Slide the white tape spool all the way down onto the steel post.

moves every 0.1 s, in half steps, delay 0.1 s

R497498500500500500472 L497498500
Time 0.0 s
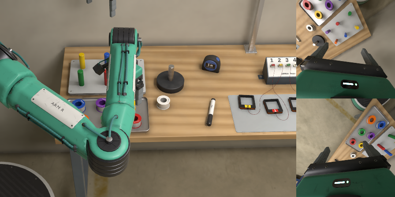C545 R486775528501600500425500567110e479734436 L461761620500600500426500567110e379742643

R503502507
R511510520
R524520539
R537532558e525570569
R547540572e529552577
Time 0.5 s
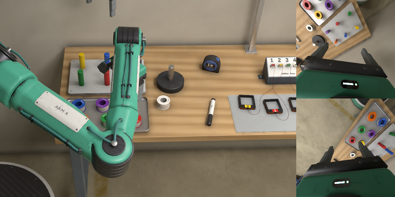C545 R492780535500600500426500567082e482746445 L461761620500600500426500568110e379742643

R552540576e527544583 L496498499
R551542577e520552585
R552542579e516552588
R552546579
R553548577
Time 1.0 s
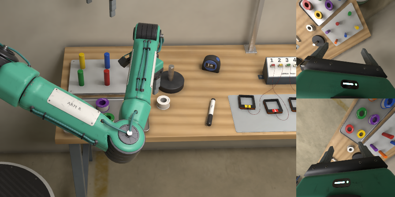C545 R504790553500600500426500567082e487756463 L461761620500600500426500567110e379742643

R550554575
R548560571
R543570564
R535578554
R527586541
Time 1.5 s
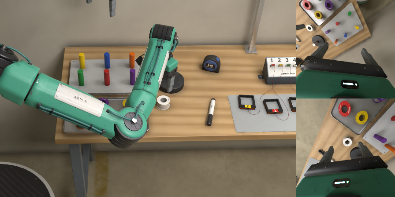C545 R517806571499600500426500567082e488765483 L461761620500600500426500567110e379742643

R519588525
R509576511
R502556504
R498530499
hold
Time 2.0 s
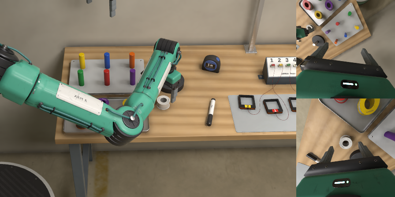C545 R521825577500600500426500567082e485772491 L461761620500600500426500567110e379742643

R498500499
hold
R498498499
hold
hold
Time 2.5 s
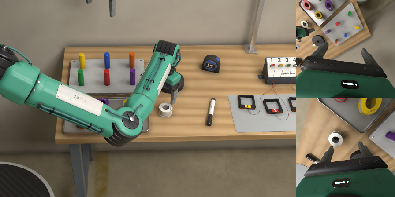C545 R521826576500600500426500567082e484773490 L461761620500600500426500567110e379742643

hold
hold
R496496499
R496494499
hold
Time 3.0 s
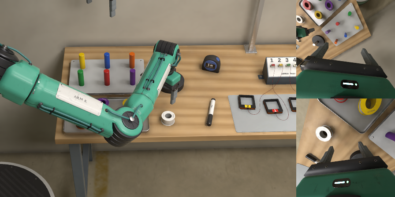C545 R521826576500600500426500567082e484773490 L461761620500600500426500568110e379742643

hold
hold
R499486492
R501472481
R509466460
R513472443
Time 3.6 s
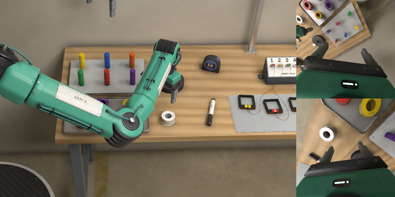C545 R521822574500600500426500567082e485772488 L461761620500600500426500568110e379742643

R516488428
R515506430499498502500
R512534445 L497498500
R505556465e491506481
R500564483e491512496
